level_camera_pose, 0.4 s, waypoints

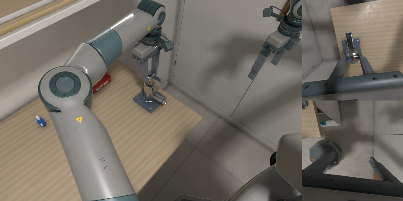R 442 567 573, 0 100 0, 82 0 57, 128. L 5 603 564, 0 100 0, -66 0 -75, 45. Base. Camera 771, 1 81 59, 100 -2 0
R611642393500600500582500557128 L501651391500600500434500425045 B500500500

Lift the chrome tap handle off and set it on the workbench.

R610642393500600500582500557128 L490664375500600500434500425035
